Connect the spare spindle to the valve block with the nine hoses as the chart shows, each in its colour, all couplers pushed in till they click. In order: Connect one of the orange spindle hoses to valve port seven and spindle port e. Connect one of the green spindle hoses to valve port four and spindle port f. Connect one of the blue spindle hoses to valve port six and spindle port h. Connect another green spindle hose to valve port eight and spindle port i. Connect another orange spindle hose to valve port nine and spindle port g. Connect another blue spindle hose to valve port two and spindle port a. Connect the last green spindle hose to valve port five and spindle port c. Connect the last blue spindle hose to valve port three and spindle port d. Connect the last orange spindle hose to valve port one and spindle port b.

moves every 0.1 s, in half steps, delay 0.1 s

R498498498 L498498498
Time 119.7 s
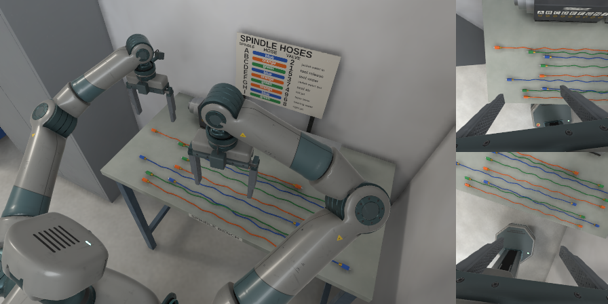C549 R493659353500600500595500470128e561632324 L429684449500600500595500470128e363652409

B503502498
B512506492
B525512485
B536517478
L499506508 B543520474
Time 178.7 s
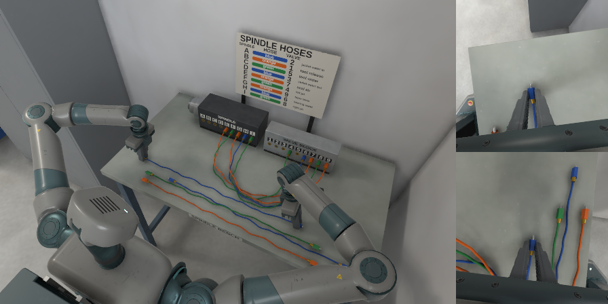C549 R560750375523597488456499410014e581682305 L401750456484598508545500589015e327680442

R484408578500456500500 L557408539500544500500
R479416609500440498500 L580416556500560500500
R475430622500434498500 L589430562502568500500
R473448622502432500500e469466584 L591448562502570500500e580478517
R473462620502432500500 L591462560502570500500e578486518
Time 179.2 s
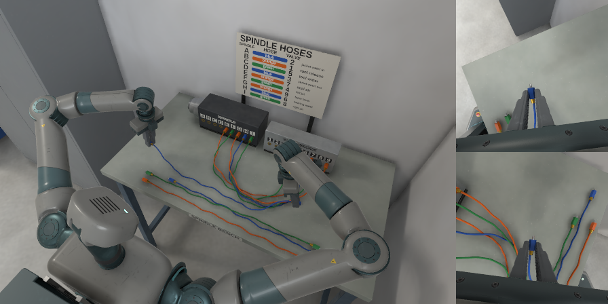C549 R557733393526597496489499401014e576673321 L414733466488599512573501568015e340673445

R475476620502432500500 L591476560502570500500e578496518
R475490622502430500500 L591490562502570500500e578508520
R473500622502430500500 L591500564502570500500e576514518
R471502622502430500500 L591504562502570498500
R471506620502432500500 L593506560504570497500
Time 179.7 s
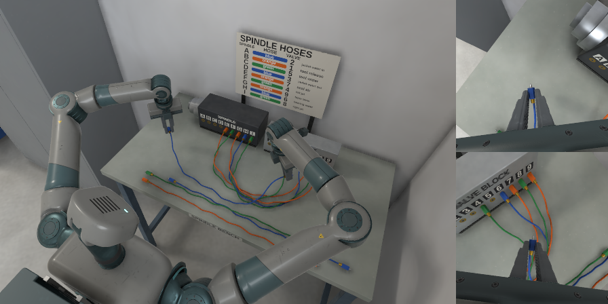C549 R552730419523597509539499408014e569672337 L434730479495599516597501523015e357673448

R471508620502432500500 L591508560504568497500
R471512620502432500500 L593512560502568498500
R473516618504432499500 L589516561502568500500
R475522607504438499500 L582522554502562500500
R478528591504448499500 L568528546504552499500e569524503
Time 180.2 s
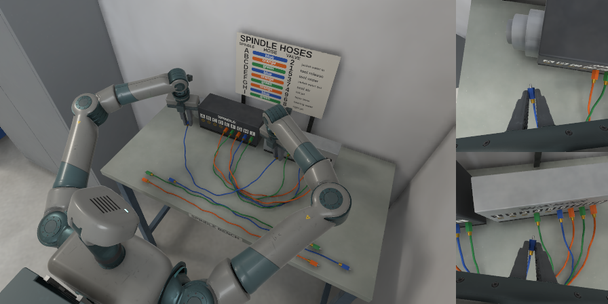C549 R546732445516597519579499438014e562676353 L454732492504599516596500473015e374679451

R485538557502466500500 L543538527504534499500e543528505
R492544528 L520544513e519528505
R497534505 L504536501502506498500e505526507
R500518498
hold
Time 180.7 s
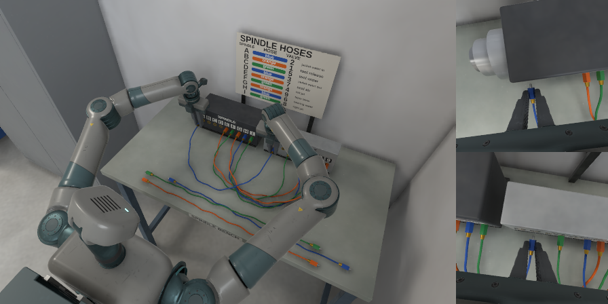C549 R544740455512597523589500455014e561681358 L461740497508598516589500454015e378683451

hold
hold
R501498504 L503498506
R504498510 L506498511
R507498517 L509498517
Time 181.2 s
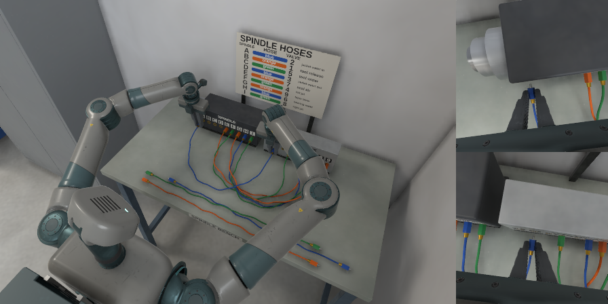C549 R544740455512597523589500455014e561681358 L462740498508598516589500454015e379683451

R511498520 L509500521
R512498524 L510500523
R510498525502500500500 L512500524
R510498525 L512500524502500500500
R509500521 L511500520
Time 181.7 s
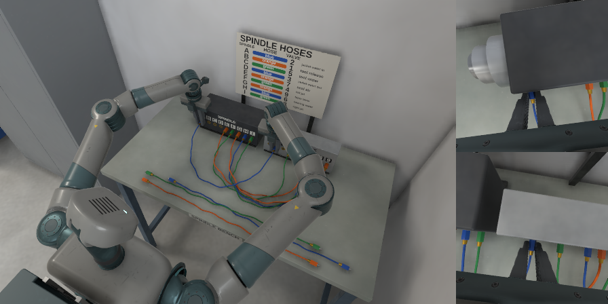C549 R546740459511597521589500454014e558682362 L463740501507599514589500454015e385684451

R503500508 L506500509
R498500502 L500500502
R498500500 L500500500
hold
hold
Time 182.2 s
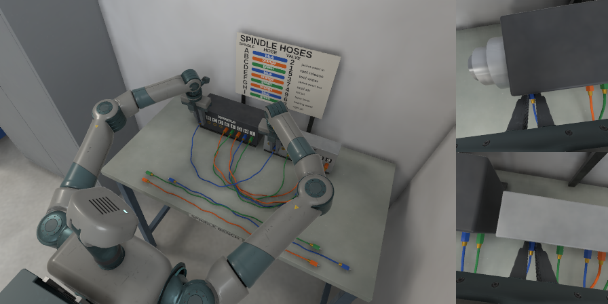C549 R546740459512597522589500454014e559682362 L463740501507599515589500455015e384684451

hold
R500498498500500500500 L500498498500500500500
hold
hold
hold
hold
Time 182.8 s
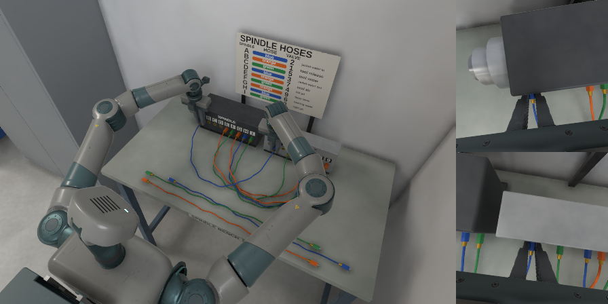C549 R546740459512597522589500454014e559682361 L463740501507599515589501455015e384684451

hold
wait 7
R500498498500500500514 L500498498500500500515
R500498498500500500505 L500498498500500500505
hold
hold
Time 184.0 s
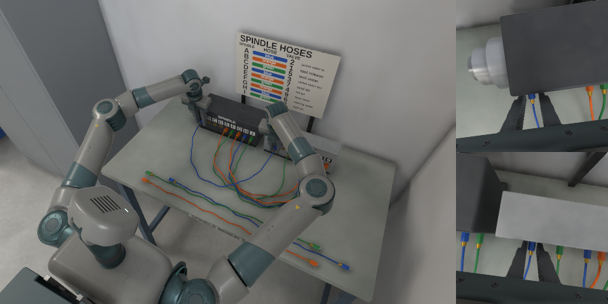C549 R547740459512597522589500454019e559682361 L464740501507599515589501455020e384684451

R498486498502500500500 L497486496
R495460497 L497460496502500498500
R502440475502510500500 L487442482502490498500
R515436429502530500500 L464438453504470497500
R528450384502550498500 L441452424502450500500e432464495
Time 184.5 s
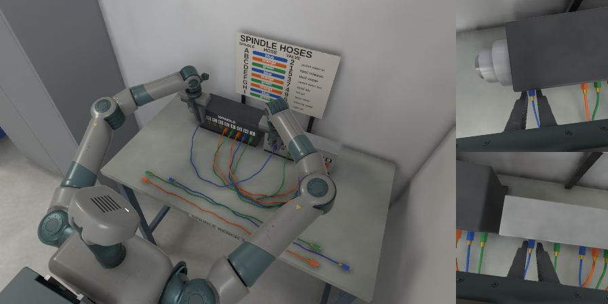C549 R547733455513597522586500449019e560678358 L462733499507598516592500460020e381680450

R537468354504562497500 L430466406504438499500e422464494
R539480344502566498500 L425480401502434500500e426468492
R541490343502568498500 L423490399502432500500
R541494343500568498515 L423496399500432500515
R541500341500570498500e538496399 L421498397500430500500
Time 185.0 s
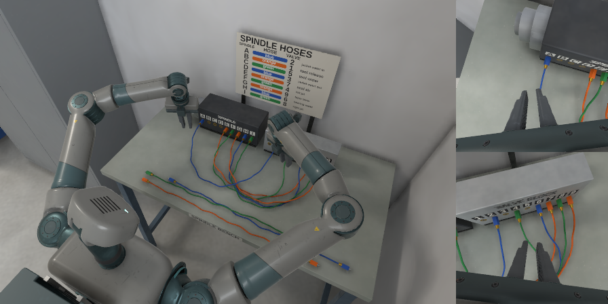C549 R555728424524596516554501416024e571674335 L446728479499598521600500506025e364673449

R540504337500570498500 L421504397500430502500
R538508338500570498500 L420508395500430502500e455478487
R538516338499568496500 L422516395500430502500
R539522340497568496500 L420522395500430502500
R536528338497570496500 L420528395501430504500
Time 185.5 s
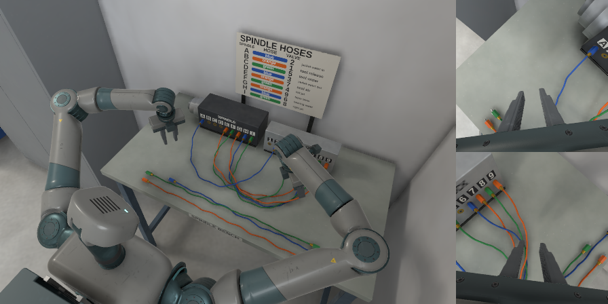C549 R564731390532595503507501400034e579676312 L430731458488597520584499554035e353669446

R536532338498570498500e519532394 L420532395501430504500e468486487
R534534345498568498500e511524393 L425534399501434504500e472468480
R530534359496560499500e508526401 L432534408501440504500e474466480
R522532385496548499500 L445532424498452502500e481476485
R515534419496534499500 L461534446498466502500
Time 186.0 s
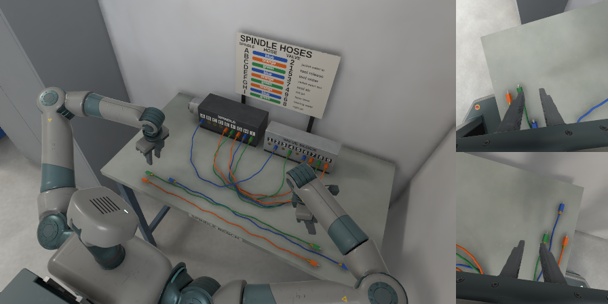C549 R571738359531594488462501408034e581683289 L415738438478597514552499585035e346663442

R508530452498522498500 L474530468498478500500
R502520477 L487520484
L493508493498496500500
R497498496
L498500498
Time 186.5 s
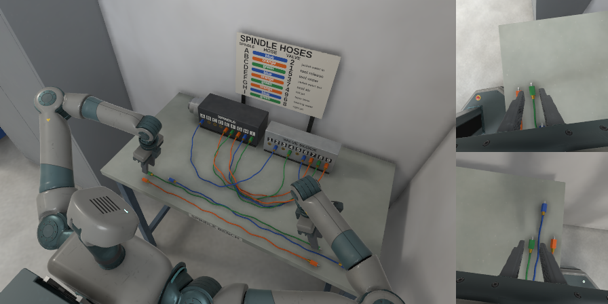C549 R572742353530594484453500412034e582687285 L412742434477597511544500590035e345664442

hold
hold
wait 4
R498518500500502500489 L496520501500500500489
R498538500 L494540503
R500552500 L494554503
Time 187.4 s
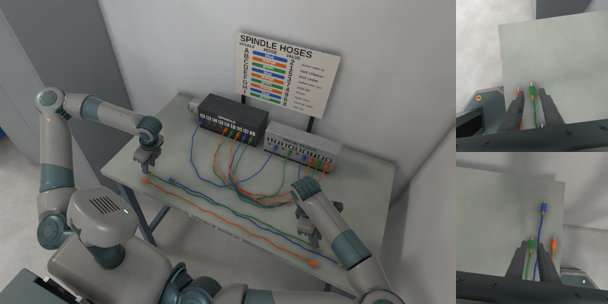C549 R572744353530594484453500412023e582688285 L412744434476596511544500590024e346666443

R500546500 L498548502
R498532498 L498534498
R497518496 L498518498e503506504
R498508498 L498508498
hold
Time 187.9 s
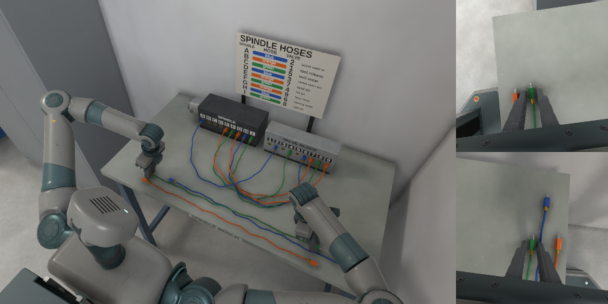C549 R572751353530594484453500412023e582690285 L411752434476597511544500590024e346669445

R498504498500502500500
R498504498500502500477 L498498500500500500476
hold
hold
hold
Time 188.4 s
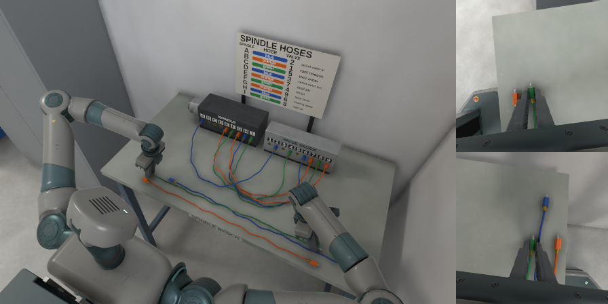C549 R572751353530594483452500412014e582690286 L411752434476597511544500590015e347669445

L500500498
hold
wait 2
R498476502502498500500 L500470500
R498448511502494500500 L507442507500506500500
R498420547502476500500e493454532 L531416531500524498500
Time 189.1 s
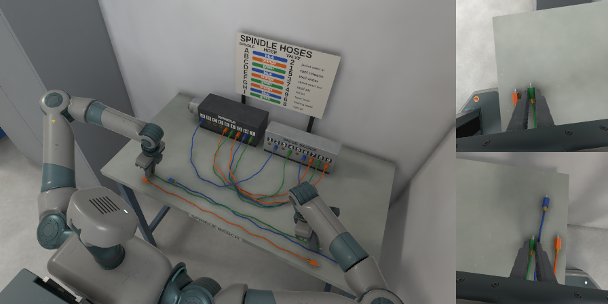C549 R572748354530594484453500412014e582689286 L412748435476597511544500590015e346667444

R494406586500456500500 L558408555500546500500
R491412621500438498500 L579416576500560500500
R490428635500432498500 L591430587502568500500
R490446639500430498500 L595448588502570500500e558494507
R488462638502430500500e483464582 L595462586504570499500e558502509
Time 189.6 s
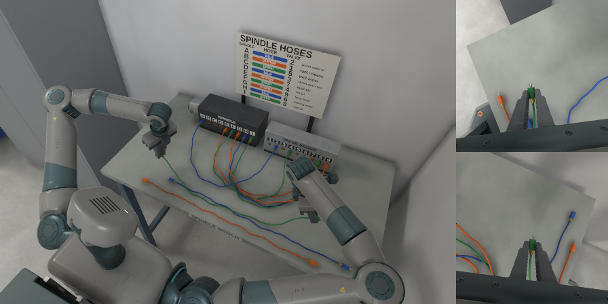C549 R571732377534594496491499400014e580677301 L428732449483597519576501565015e355663444

R488476638502430500500e484474578 L595480584502570500500e559512513
R488488638502430500500e486486575 L595492586502570498500e557524517
R488498638502428500500e486496575 L595500586502570498500e555530517
R486504638502428500500e486502575 L595504586504570497500e557534517
R486504638504428499500e484506576 L595508586504570497500e559536515
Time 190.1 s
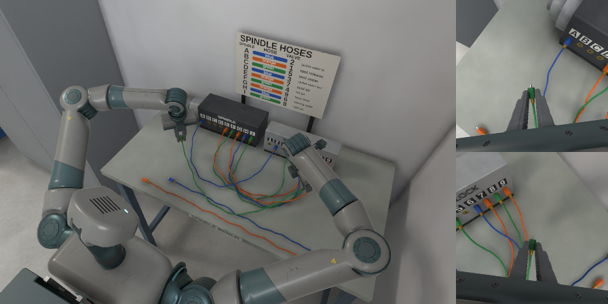C549 R569730407531594513542499409014e576674318 L449730467494597524598501519015e368667446

R486506636504430499500e482510578 L597510584504572497500e563538514
R484510636504430499500 L597514584504572497500e567540513
R485514632502432500500 L594516582504570497500
R485518622502436500500 L585522575504562497500
R488526601502446500500 L571530561502552498500
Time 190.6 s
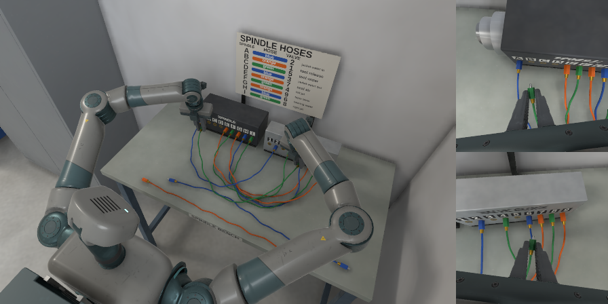C549 R567732435520594526581499441014e572676335 L469732485508597524595500469015e381674449

R491536566504466499500 L545540539502534500500
R495544531 L522546521
R497534507 L507536505
R499518496502498500500 L500518498502502498500
L498504498
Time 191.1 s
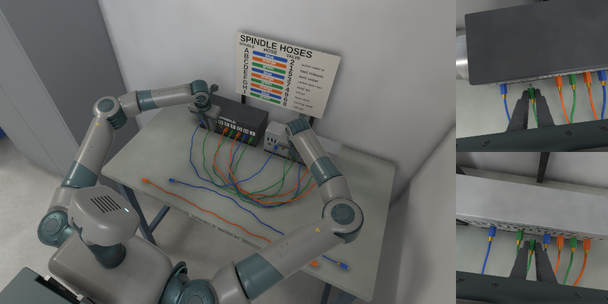C549 R566739444516594531589500454014e572681339 L476740490511597523589500455015e386681450

R498498498
hold
hold
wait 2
L497496496
R496496499
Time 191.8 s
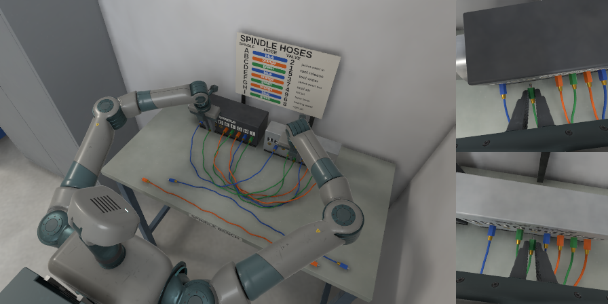C549 R566740444516594531589500454014e572681339 L475740490512597523589500455015e386681450

hold
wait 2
R501498504 L501498504
R504498510 L504500512
R507498517 L509500517
R510498523 L510500523
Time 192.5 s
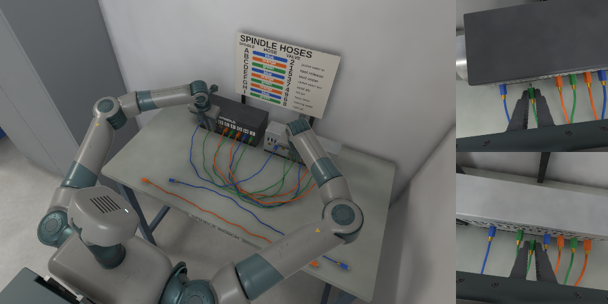C549 R566739445515594531589500454014e571681341 L476740491512597523589500454015e387681450

R512498524 L510498525
R510498525 L510498525
R510498525 L512498524
R510498523 L510500523e517498495
R504498510 L504500510e502496498
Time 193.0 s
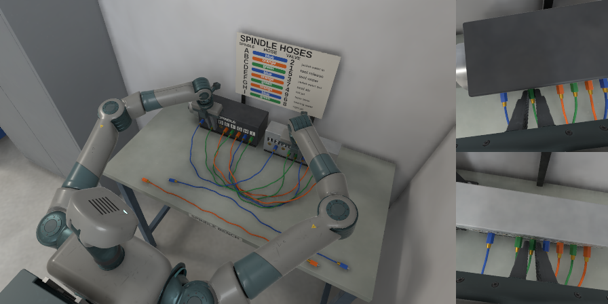C549 R568739448515595529589500454014e569682345 L478740494511597521589500454015e392682449

R498498502 L500500502
R498498500 L498500500
hold
hold
hold
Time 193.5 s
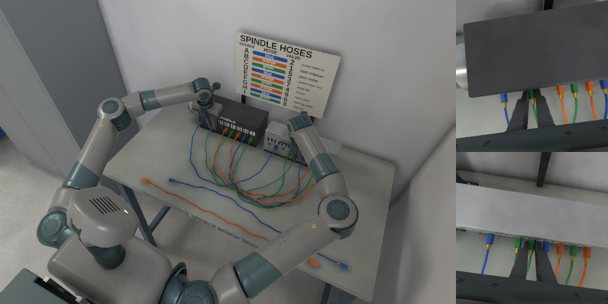C549 R568739448515594530589500454014e570682344 L478740494511597523589500454015e390681449

R498498498500500500500 L498498498500500500500
hold
hold
hold
hold
hold
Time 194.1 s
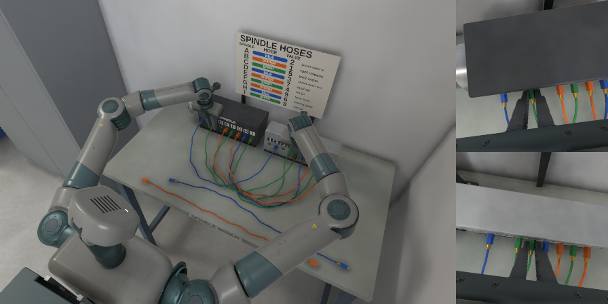C549 R568739448515594530589500454014e570681343 L478740494511597523589500454015e390681449

hold
hold
R498496498500500500515 L498498498500500500515
R498496498500500500505 L498498498500500500505
hold
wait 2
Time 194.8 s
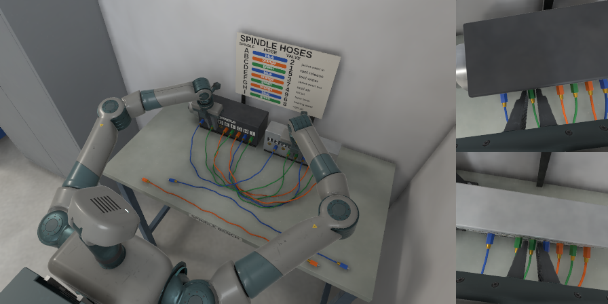C549 R568739448515594530589500454019e570681343 L478740494511597523589500454020e390681449

R498482498 L498480498502500500500
R495456497502500498500 L497456496
R504438465502514498500 L484438476500486500500
R516440414502534500500 L465440445498466500500
R531456367500554500500 L448454417496448501500e466456491
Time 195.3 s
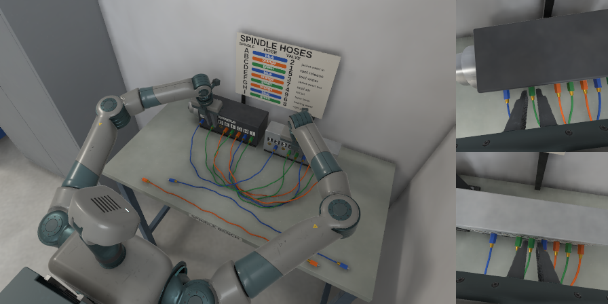C549 R569732443518594529586500448019e571678339 L476733491510597523592500461020e388676448

R537474342500564500500 L441470400494438501500e462460492
R540484335498570500500 L438482395492434501500e464464492
R540492333498570500514 L436492395490432502514e465472494
R538496334498570500500 L436498395490432500500e466474493
R537500330498570500500 L436500395490432500500e465478494
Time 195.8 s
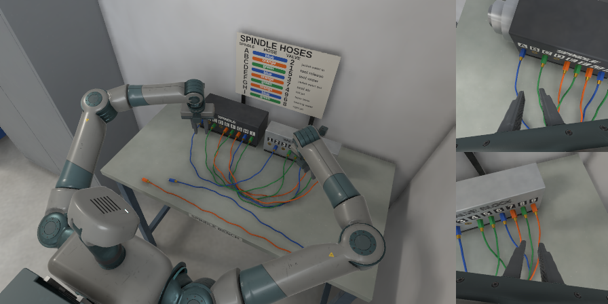C549 R577728409530594518551500414033e578676315 L463728470499598521600500507034e379668446

R535504330498572500500 L436506393489432498500e465480494
R537510330498572502500 L436510393489432498500
R535516330498572502500 L438518391489432498500
R535524330498570500500e509542395 L438524393489432498500
R533530328496570501500 L440530392491432495500
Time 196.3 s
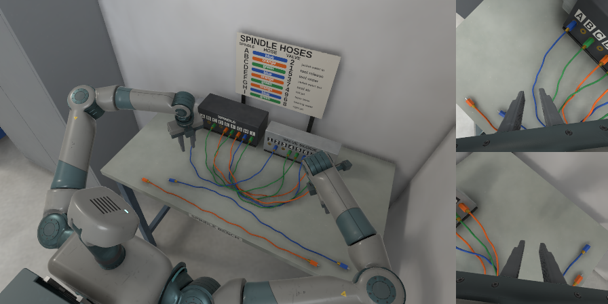C549 R585731374534594502502501400033e581683291 L450731448492599513584499554034e370664445

R533532330496570501500 L440534392491432495500
R528530350498564500500 L446534403493440495500e465492496
R523528377498552500500 L457528422493452497500
R517524404498540500500e492534440 L466524439495462497500
R512524427498530500500e492526451 L472526454495470497500
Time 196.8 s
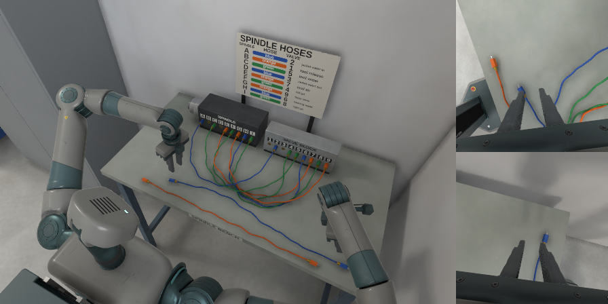C549 R590737346532594488463501407033e581693274 L441737430492599507558499581034e364662444

R507526444498524500500e492520463 L478530465495478497500e489498498
R502524463 L486526478498486498500e495490495
R501514480498508500500
L497504494
hold
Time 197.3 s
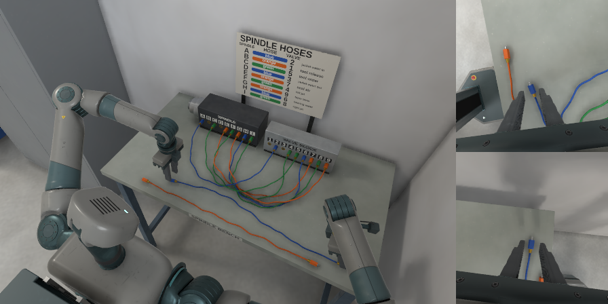C549 R592741336530594483451500413033e580698266 L438742424492600505547500588034e362660443

hold
R496502501500500500496 L498500498500498500496e505492495
R498520500 L500506498502492510500e535438468
R498540502 L500512498505484517500e571392436
R500550500 L500514500510478525500e602370415
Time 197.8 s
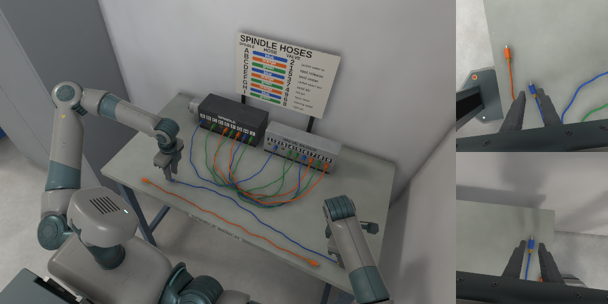C549 R592744337530594483451500413029e580699266 L438743424487599505543501590030e367652439

R500546500 L498514502512476526500e615384408
R496530501 L497512505512476526500e621410411
R496516501 L497516505510476525500e617434420
R496506501 L496526503507484517500e594464444
L498534500e568488469
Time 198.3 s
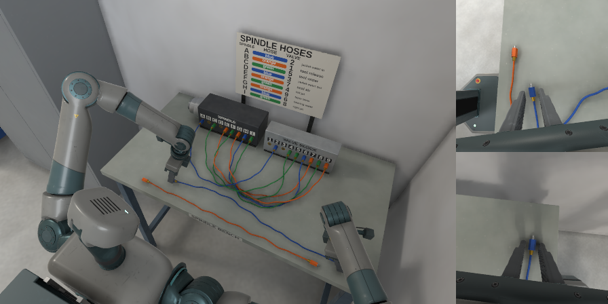C549 R592751337530594483451500413029e580701265 L438746425469595508528501596030e386635423

L496532499e539500488
L496522501502500500500
hold
L498502498
hold
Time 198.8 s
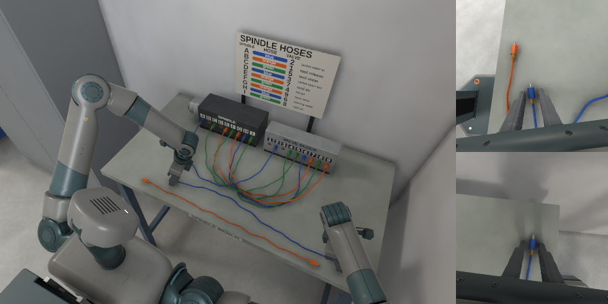C549 R592752337530594483451500413029e580701265 L437752425467594509526500596030e395633419

R498496498500500500470 L500498498500500500470
hold
hold
hold
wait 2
R496470503 L498472500
